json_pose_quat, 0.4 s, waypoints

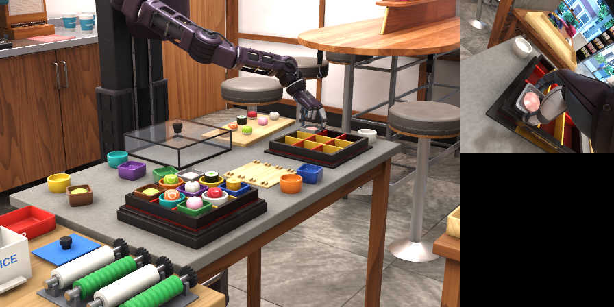R 605 91 49, 0 0 -100, 100 0 0, 54, tips 13 6 104, 20 72 105, 6 72 105, -8 36 47, -18 35 43. Base. Camera 1602 -1562 607, -59 74 -32, 78 62 -1
{"arm": {"position": [0.605, 0.091, 0.049], "rotation": [0.003, 0.707, 0.707, 0.000], "gripper": 0.054, "thumb": [0.013, 0.006, 0.104], "index": [0.020, 0.072, 0.105], "middle": [0.006, 0.072, 0.105], "ring": [-0.008, 0.036, 0.047], "little": [-0.018, 0.035, 0.043]}, "base": [0.000, 0.000, 0.000]}

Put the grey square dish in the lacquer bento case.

{"arm": {"gripper": 0.065, "thumb": [0.013, -0.001, 0.104], "index": [0.020, 0.078, 0.105], "middle": [0.006, 0.078, 0.105]}}
